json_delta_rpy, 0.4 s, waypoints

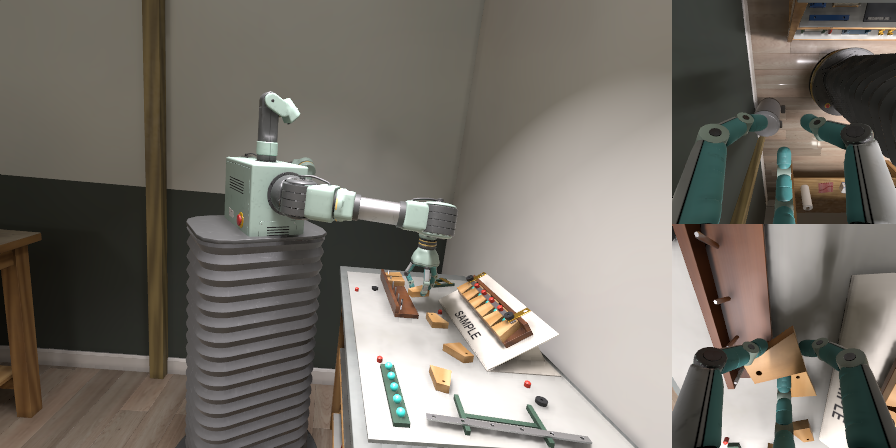R 521 -242 85, 0 0 -100, 47 -88 0, 41, tips 0 -29 146, 23 14 146, -25 15 146. L 354 385 198, 0 0 -100, 0 -100 0, 44, tips 0 30 147, 25 -15 146, -26 -15 147. Base. Camera -385 -1098 547, 52 83 -21, 86 -51 9

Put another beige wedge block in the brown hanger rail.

{"right": {"position": {"x": 25.6, "y": 109.4, "z": 9.0}, "rotation": {"roll": 0.3, "pitch": -0.3, "yaw": -14.3}, "grip": 0.18, "thumb": {"thumb_x": 0.0, "thumb_y": 16.0, "thumb_z": -5.5}, "index": {"index_x": -17.5, "index_y": -8.4, "index_z": -7.9}, "middle": {"middle_x": 18.0, "middle_y": -15.0, "middle_z": -9.0}}, "left": {"position": {"x": -0.1, "y": 0.7, "z": -0.2}, "rotation": {"roll": 0.0, "pitch": -0.1, "yaw": 0.0}, "thumb": {"thumb_x": 0.0, "thumb_y": -0.3, "thumb_z": -0.7}, "index": {"index_x": 0.3, "index_y": -0.3, "index_z": 0.1}, "middle": {"middle_x": -0.2, "middle_y": 0.0, "middle_z": -0.1}}, "base": {"forward": -0.1, "left": -0.1, "turn_left": -0.1}}
